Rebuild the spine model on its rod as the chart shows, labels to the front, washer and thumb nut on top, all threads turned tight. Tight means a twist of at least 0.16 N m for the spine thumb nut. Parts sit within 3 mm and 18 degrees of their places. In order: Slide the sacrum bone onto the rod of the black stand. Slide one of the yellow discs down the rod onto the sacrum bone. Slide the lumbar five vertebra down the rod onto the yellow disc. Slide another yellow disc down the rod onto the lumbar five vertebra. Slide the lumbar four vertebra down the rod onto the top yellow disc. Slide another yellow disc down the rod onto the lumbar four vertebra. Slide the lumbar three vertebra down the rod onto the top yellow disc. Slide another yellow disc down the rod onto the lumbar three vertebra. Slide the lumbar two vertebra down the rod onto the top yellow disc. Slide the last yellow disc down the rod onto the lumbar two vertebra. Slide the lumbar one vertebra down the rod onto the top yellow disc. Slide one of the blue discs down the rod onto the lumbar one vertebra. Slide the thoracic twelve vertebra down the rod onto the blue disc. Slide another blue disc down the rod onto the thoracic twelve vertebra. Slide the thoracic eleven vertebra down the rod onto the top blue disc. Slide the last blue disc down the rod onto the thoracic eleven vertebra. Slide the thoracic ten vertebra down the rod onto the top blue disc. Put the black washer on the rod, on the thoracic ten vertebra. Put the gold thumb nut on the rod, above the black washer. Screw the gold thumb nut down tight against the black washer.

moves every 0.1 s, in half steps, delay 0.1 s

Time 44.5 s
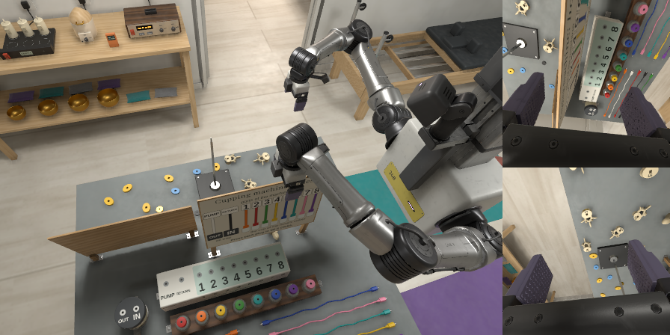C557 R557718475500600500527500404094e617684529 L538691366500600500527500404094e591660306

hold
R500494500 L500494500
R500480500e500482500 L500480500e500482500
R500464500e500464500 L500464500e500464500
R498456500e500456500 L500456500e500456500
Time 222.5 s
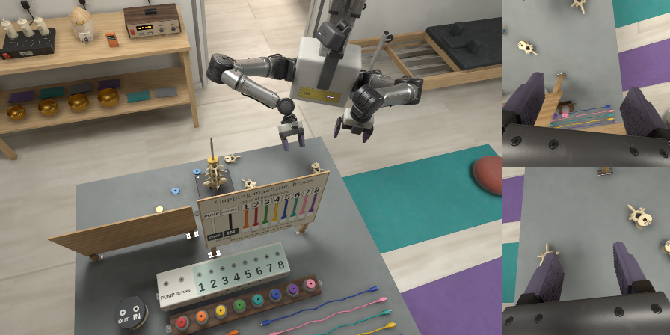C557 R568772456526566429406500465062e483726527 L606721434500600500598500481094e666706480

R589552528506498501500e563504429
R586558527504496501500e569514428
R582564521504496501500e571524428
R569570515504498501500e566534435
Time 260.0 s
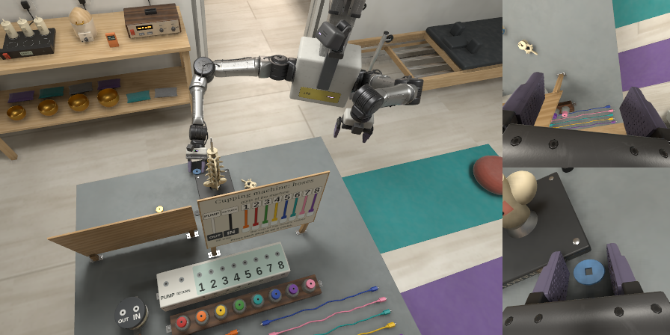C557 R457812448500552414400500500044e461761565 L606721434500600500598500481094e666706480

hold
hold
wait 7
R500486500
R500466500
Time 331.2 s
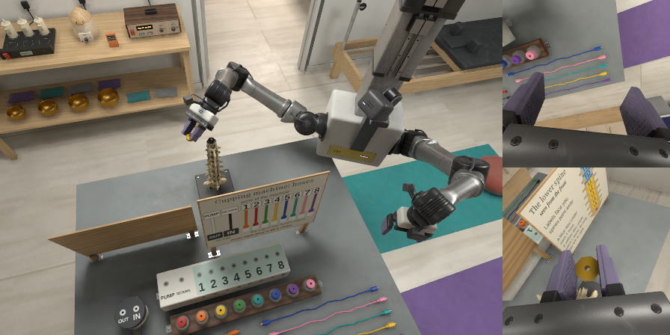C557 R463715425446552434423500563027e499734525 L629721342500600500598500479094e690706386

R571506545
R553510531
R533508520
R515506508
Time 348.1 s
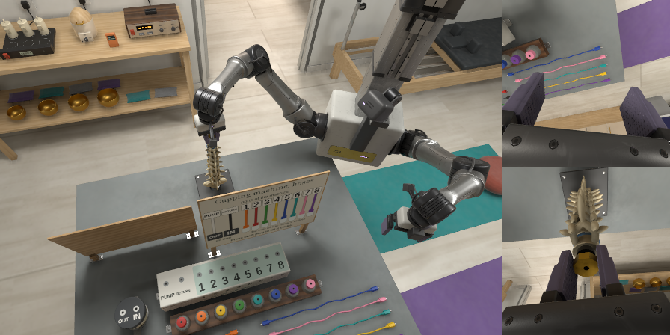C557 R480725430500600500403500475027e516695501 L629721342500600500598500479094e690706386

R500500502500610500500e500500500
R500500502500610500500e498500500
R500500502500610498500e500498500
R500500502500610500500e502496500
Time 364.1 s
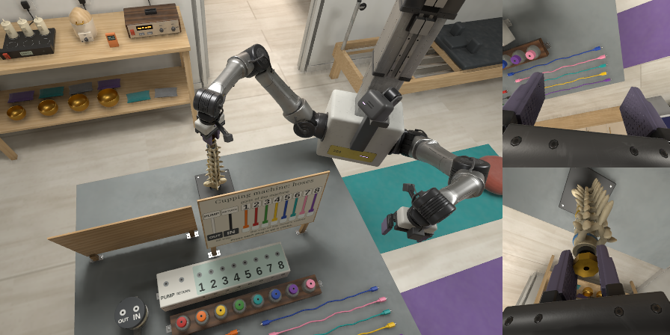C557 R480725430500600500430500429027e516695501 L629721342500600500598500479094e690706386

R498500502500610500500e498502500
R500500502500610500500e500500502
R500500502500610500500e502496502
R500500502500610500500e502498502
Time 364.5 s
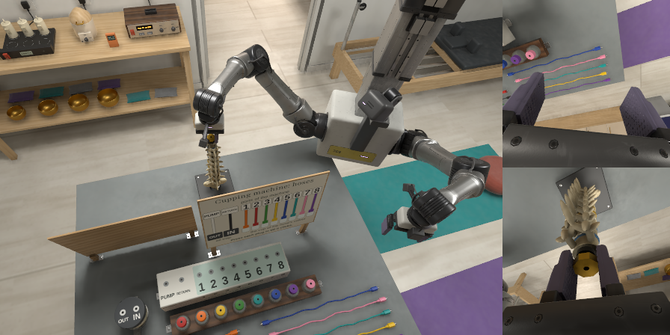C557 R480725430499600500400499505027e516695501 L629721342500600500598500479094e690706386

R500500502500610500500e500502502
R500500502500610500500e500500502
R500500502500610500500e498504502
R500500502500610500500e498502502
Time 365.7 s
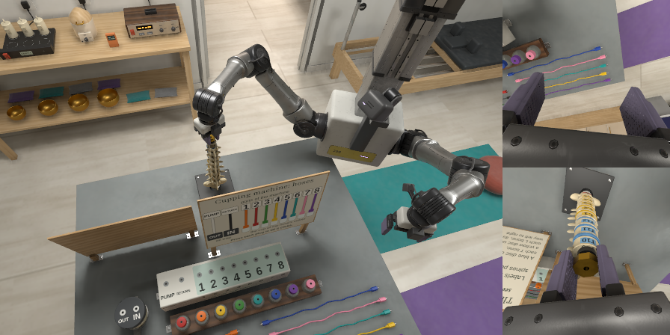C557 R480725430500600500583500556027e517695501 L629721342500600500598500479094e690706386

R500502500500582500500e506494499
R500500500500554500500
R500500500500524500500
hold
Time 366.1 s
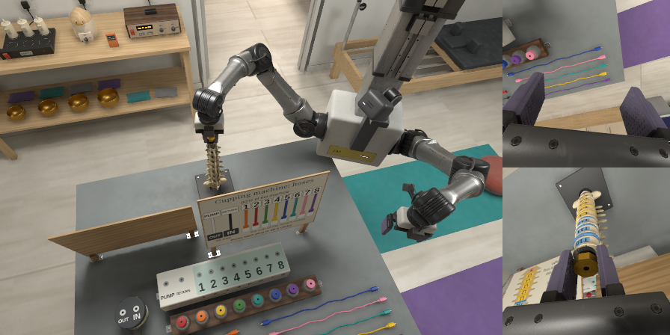C557 R480725430500600500600500498027e519693501 L629721342500600500598500479094e690706386

hold
R500500500500500500510
hold
hold
hold
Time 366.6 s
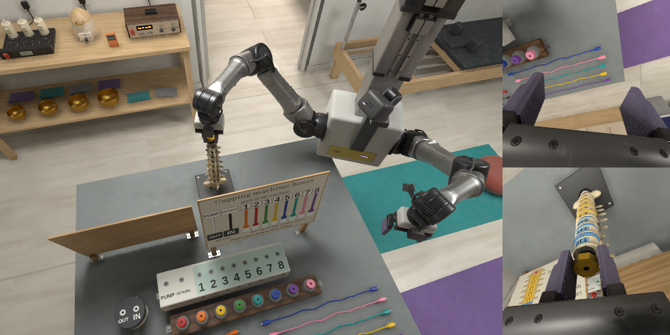C557 R480725430500600500600500495033e519693500 L629721342500600500598500479094e690706386

hold
hold
R500500500500496500500
R500500500500472500500
R500500500500444500500
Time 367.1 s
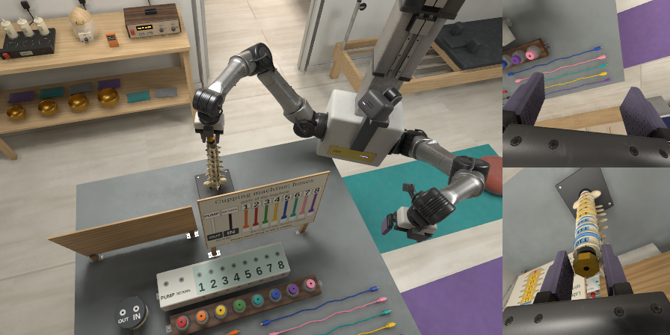C557 R480725430500600500600500499037e519693500 L629721342500600500598500479094e690706386

R500502500500416500500
R500500500500398500500
R500500500500392500500e460542505
R500500500500390500500
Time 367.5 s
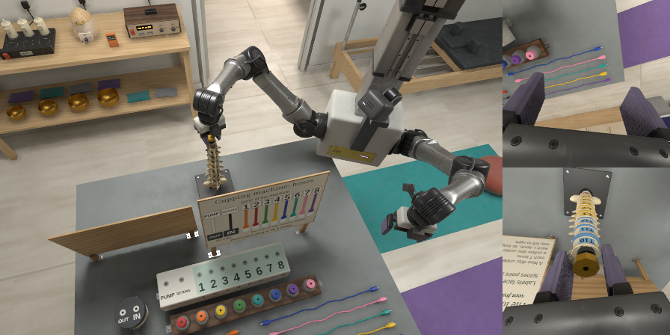C557 R480725430500600500579500561037e513698502 L629721342500600500598500479094e690706386

R500502500500390500500e482520500
R500502500500390500500e500502500
R500500500500388500500e500500500
R500500500500388500500e500500500
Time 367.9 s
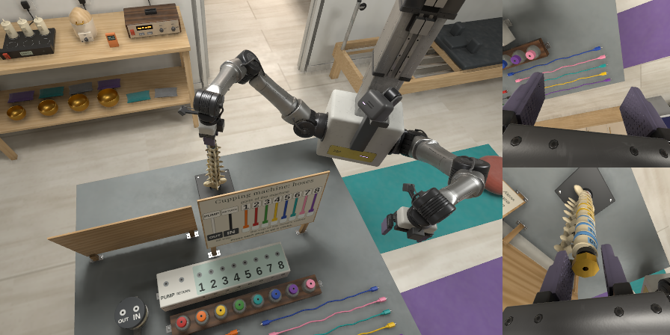C557 R480726430500600500507500600037e509703502 L629721342500600500598500479094e690706386

R500500500500390500500e498502500
R500500500500390500500e496506501
R500500500500390500500e500500500
R500500500500390500500e502496502
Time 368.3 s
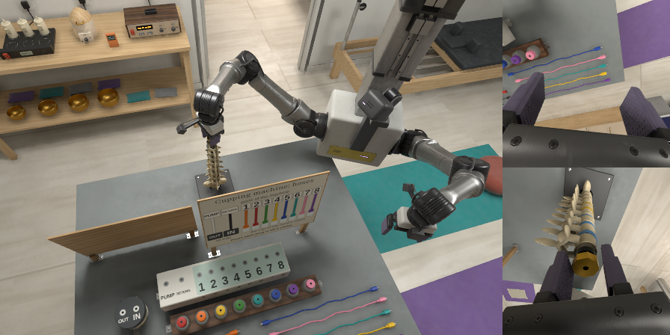C557 R480725430500600500430500572037e508704502 L629721342500600500598500479094e690706386

R500500500500390500500e500500502
R500500500500388500500e500502500
R500500500500388500500e502498500
R500498500500390500500e500500500
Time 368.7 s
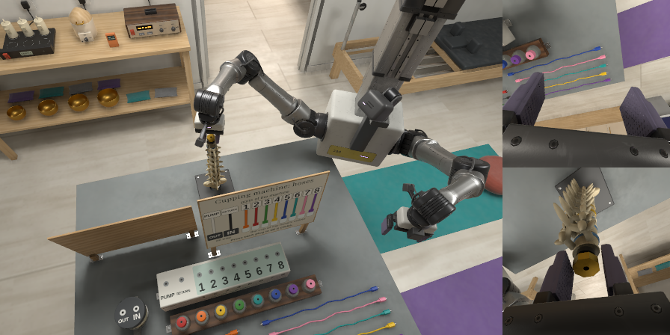C557 R480725430499600500400499496037e508704503 L629721342500600500598500479094e690706386

R500500500500390500500e498502500
R500500500500390498500e502498500
R500500500500390498500e498502500
R500500500500392500500e498504500
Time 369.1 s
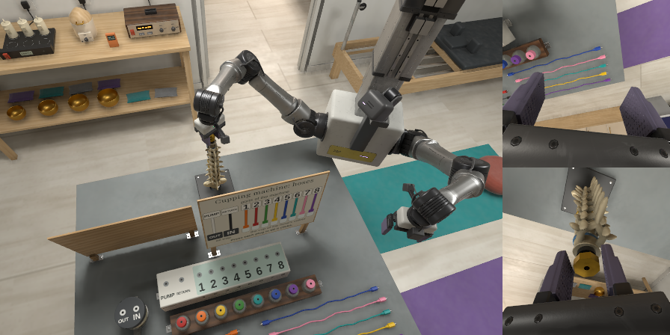C557 R480725430500600500436500423037e508704503 L629721342500600500598500479094e690706386

R500500500500406500500e502496500
R500500500500428500500e504494499
R500500500500460500500
hold
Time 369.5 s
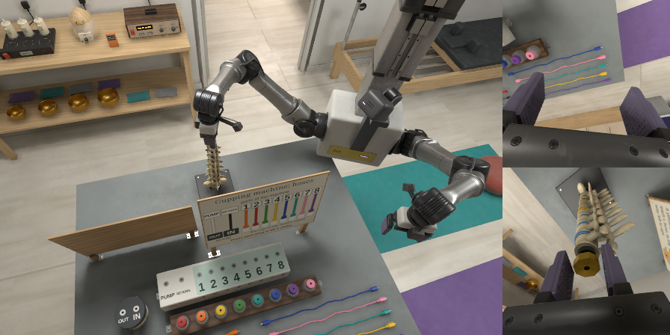C557 R480725430500600500494500400037e508704503 L629721342500600500598500479094e690706386

hold
R500500500500502500483
hold
hold
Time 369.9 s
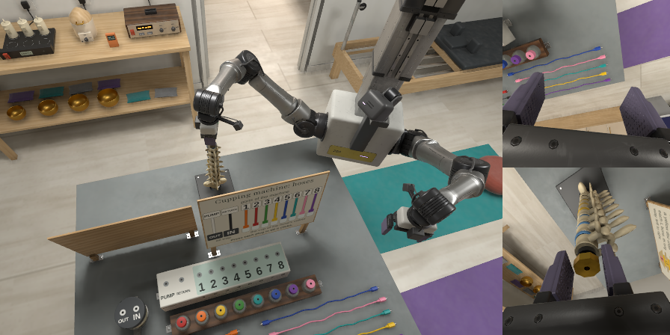C557 R480725430500600500495500400037e508704503 L629721342500600500598500479094e690706386

hold
hold
hold
hold
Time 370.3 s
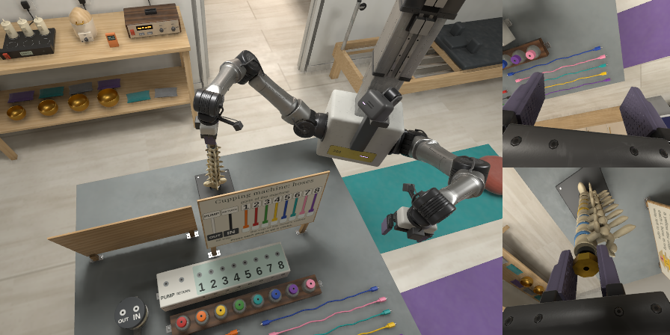C557 R480725430500600500495500400027e508704502 L629721341500600500598500479094e690706386

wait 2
R500500500500500500490
R500500500500504500500
R500500500500526500500
R500500502500556500500
R500500502500582500500e528468498
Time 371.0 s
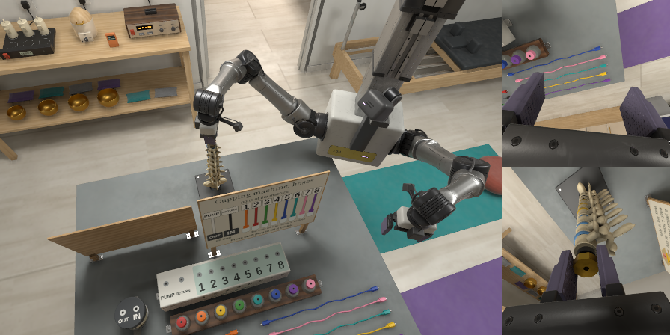C557 R480725430500600500487500401027e509703503 L629721342500600500598500479094e690706386

R500500502500600500500
R500500500500610500500
R500500500500610500500e520480495
R500500502500610500500e504496499
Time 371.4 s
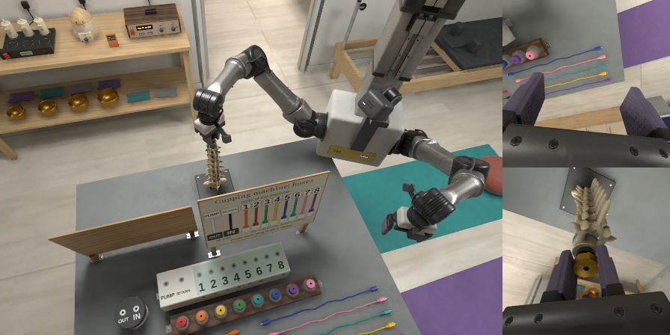C557 R480725430500600500426500433027e515696502 L629721342500600500598500479094e690706386

R500500502500610500500e498502500
R500500502500610500500e502498500
R500500502500610500500e504496497
R500500502500610500500e500500500
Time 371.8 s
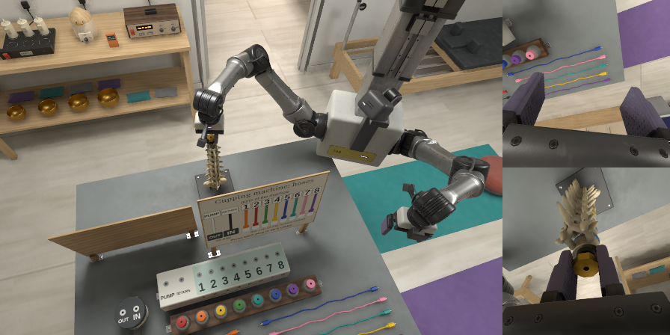C557 R480725430500600500401500510027e516695501 L629721342500600500598500479094e690706386

R500500502500610500500e494504501
R500500502500610500500e494504501
R500500502500610500500e500500500
R500500502500608500500e502496498
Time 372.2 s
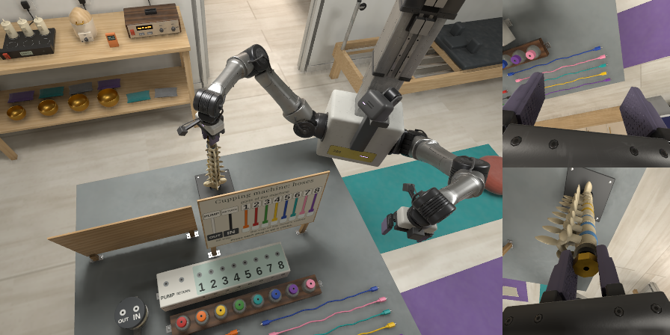C557 R480726430499600500441500581027e516696502 L629721342500600500598500479094e690706386

R500500502500608500500e500500500
R500500502500610500500e498500500
R500500502500610498500e502498500
R500500502500610500500e504496499
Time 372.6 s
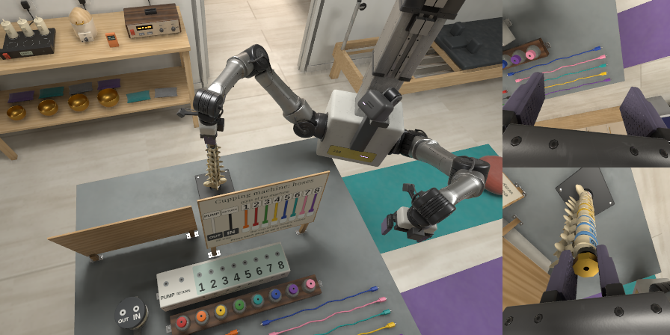C557 R480726430500600500519500598027e516695501 L629721342500600500598500479094e690706386

R500500502500606500500e500502500
R500500500500592500500e500500500
R500500500500574500500e496504501
R500500502500556500500
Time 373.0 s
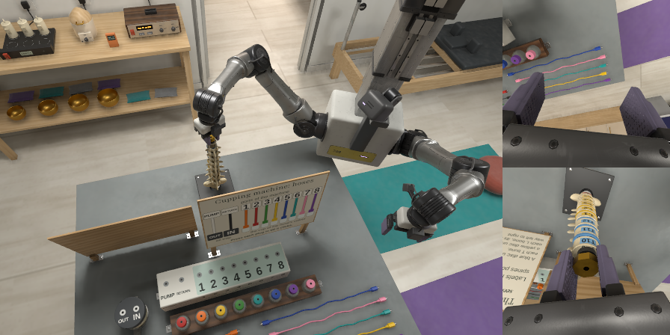C557 R480726430500600500582500557027e517695501 L629721342500600500598500479094e690706386

R500500502500544500500
R500500500500540500500
R500500500500540500500
R500500500500542500500e510490497
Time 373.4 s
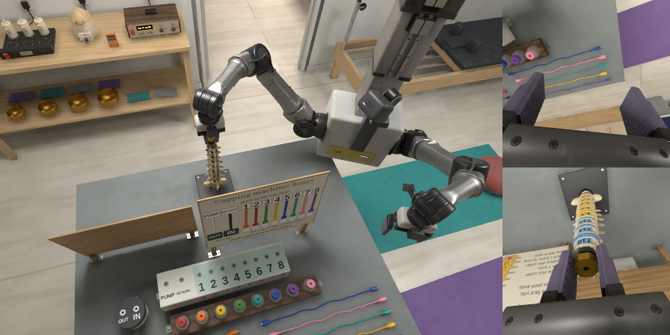C557 R480726430500600500597500523027e518693501 L629721342500600500598500479094e690706386

R500500500500538500500
R500500502500524500500
hold
R500500500
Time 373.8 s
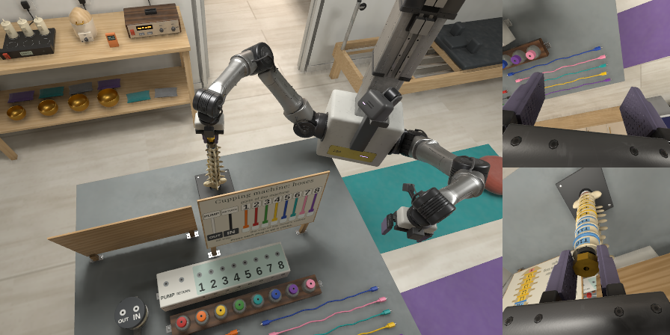C557 R480726430500600500600500500028e520692500 L629721342500600500598500479094e690706386

hold
R500500500500504500540
R500500500500504500540
R500500500500504500540
R500500500500504500540
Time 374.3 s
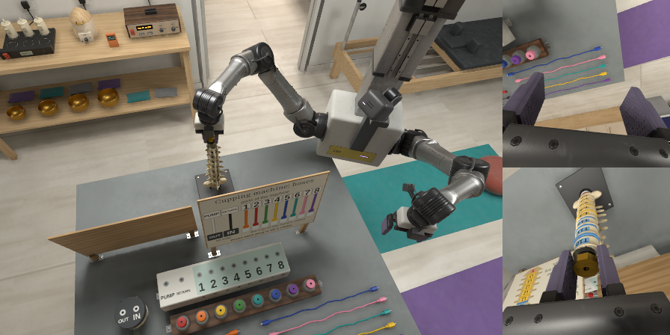C557 R480726430500600500600500500028e520691500 L629721342500600500598500479094e690706386

R500500500500504500540
R500500500500502500540
R500500500500500500540
hold
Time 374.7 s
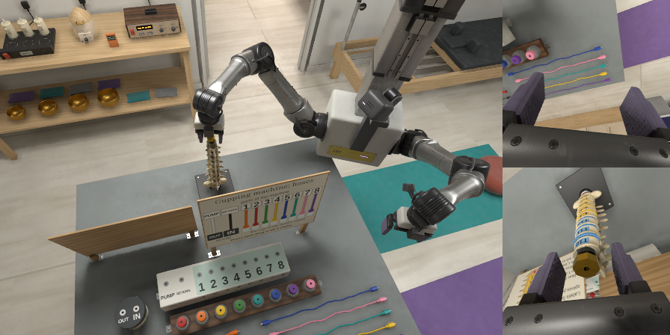C557 R480726430500600500600500498063e520691500 L629721342500600500598500479094e690706386

hold
hold
hold
hold
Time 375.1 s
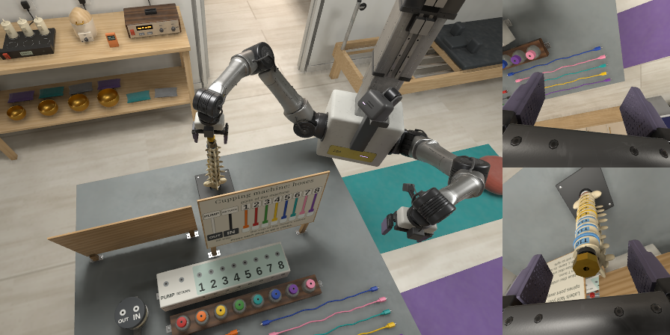C557 R480726430500600500600500498094e520691500 L629721342500600500598500479094e690706386

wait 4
R500498500
R500488500
R501476504
R502460514
R506448529
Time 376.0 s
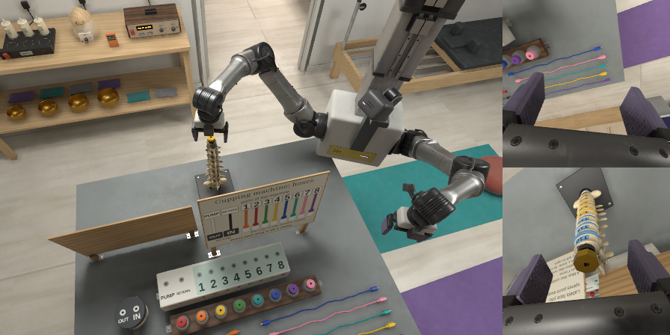C557 R480723430500600500600500498094e521691500 L629721342500600500598500479094e690706386

R511448551
R514454571
R515462583
R516472587
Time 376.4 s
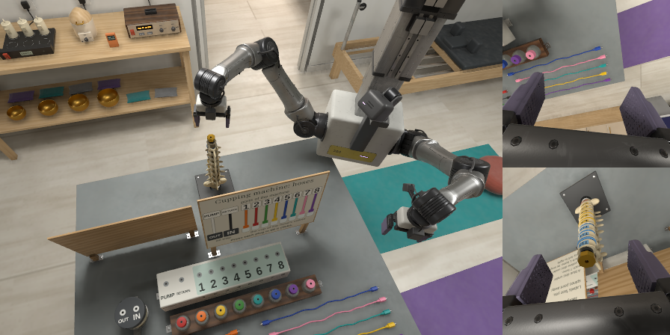C557 R482712441500600500600500498094e525689506 L629721342500600500598500479094e690706386

R515482579
R513488567
R508492547
R506494529e503510522
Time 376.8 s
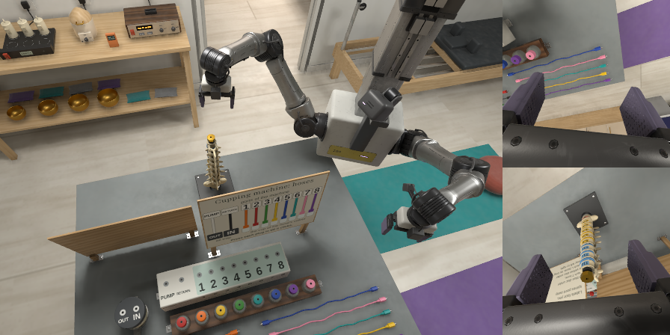C557 R485708458500600500600500498094e530690520 L629721342500600500598500479094e690706386

R502498514e497506510
R501500504
hold
hold
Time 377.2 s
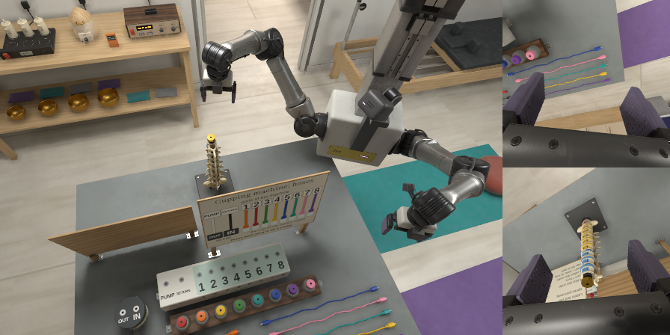C557 R486707462500600500600500498094e531691523 L629721342500600500598500479094e690706386

hold
hold
hold
hold
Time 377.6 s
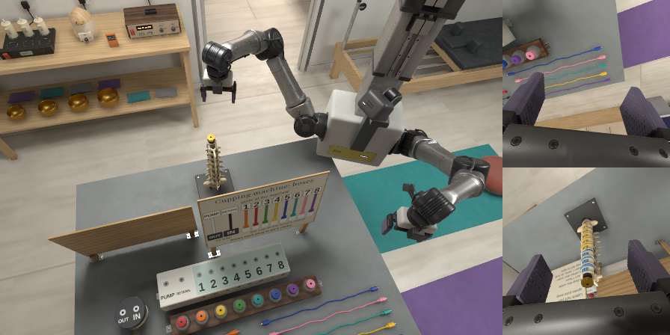C557 R486707462500600500600500498094e531691523 L629721342500600500598500479094e690706386

hold
hold
hold
hold
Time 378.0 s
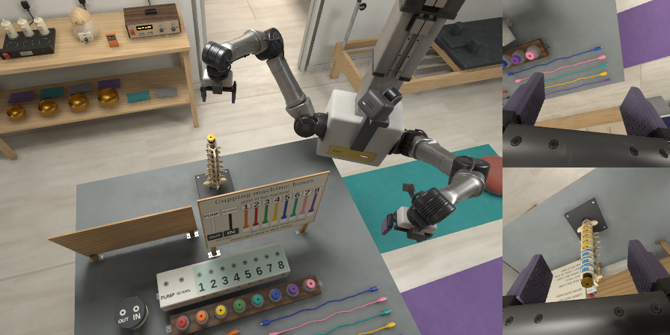C557 R486707462500600500600500498094e531691523 L629721342500600500598500479094e690706386

done
